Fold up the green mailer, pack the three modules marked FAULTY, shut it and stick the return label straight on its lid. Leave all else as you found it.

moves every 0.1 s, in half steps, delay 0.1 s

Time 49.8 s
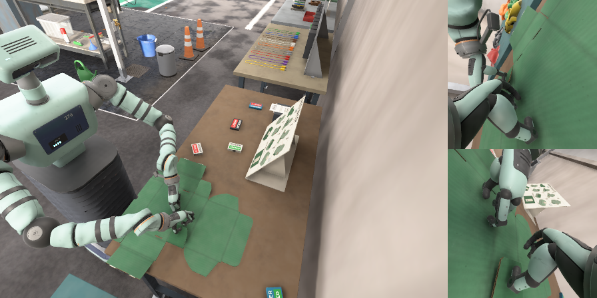C546 R476716354534594494577476560025t513514590i513565592m505537562e374671327 L465721380528596500494501600024t513486590i513435591m505464562e437685473

R476484507495498505500e492484478 L499506506
R468478506493496507500e491480474 L490478520498496502500
R465480509492496509500 L477448534491492502500
R463484513492496509500 L444444534483486505500t499500500i500501499
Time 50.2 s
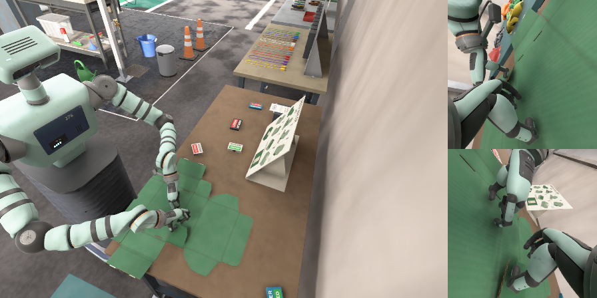C546 R471714356531595491576481562025t513514590i513565592m505537562e372669323 L464718382527596499492503600027t514488591i513432594m505464562e437685476

R460488514492496509500 L411462527476480507500t499499499i500502498
R460494514492496509500t500499500 L395476524472478509500i500502498
R462498515493496507500 L394484522472478509500
R469504520495496507500 L394488520472478509500i500501499
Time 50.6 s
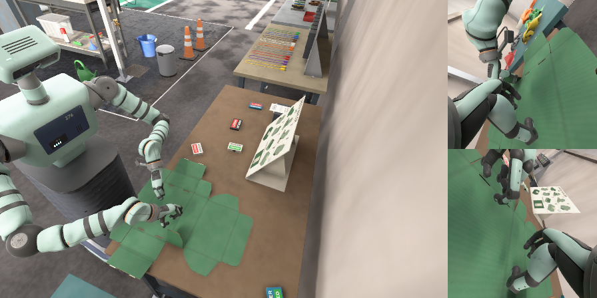C546 R463712358525596486575490565025t513513590i513565592m505537562e369667319 L445710388523596485477521595026t513487591i513434592m505464562e429692486

R480506529494496509500 L394490518472478509500
R493508533492496509500 L396498518472478507500
R504510533493496507500t500501500 L405510518474478507500
R504504523495498505500 L440532513483486505500
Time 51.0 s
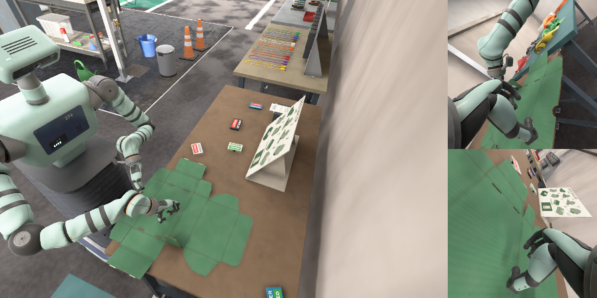C546 R460715364520596481574498568026t513513590i513565592m505537562e371667320 L422709391521592468460538583025t513487590i513435591m505464562e407706492

L476548505491494502500
L494536501
hold
L500500500500500500500
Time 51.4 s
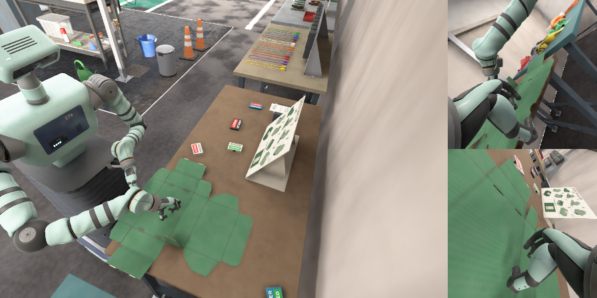C546 R460715366519596480573500568025t513513590i513565592m505537562e373666322 L417717392521591464455542579025t513487590i513435591m505464562e394709497

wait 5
R498498502
hold
hold
R498514500 L504514499
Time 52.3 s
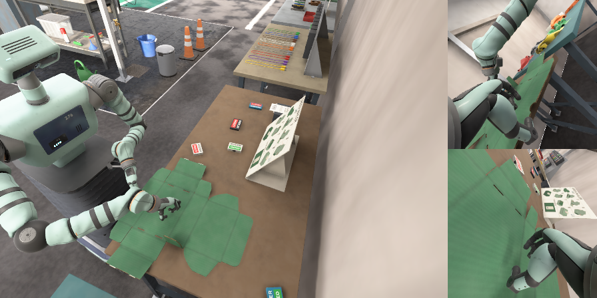C546 R460715366519596480573500568025t513513590i513565592m505537562e373667322 L417717392521591464455542579025t513487590i513435591m505464562e394709497

R498530500 L511528494
R498532500 L518524491
R498526502 L524512491
R498514502 L526502491
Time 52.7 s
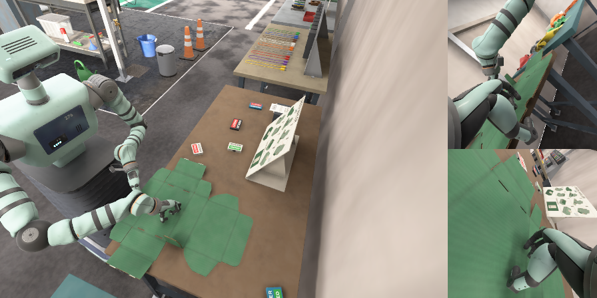C546 R460720366519596480573500568025t513513590i513565592m505537562e372669324 L420722391521591464455542579025t513487590i513435591m505464562e395708497

R496512501i500501501 L526494491
L518486491505498503500
Rt501499501 L509476496511498506500
L509464498515500509500t500499500e533496468
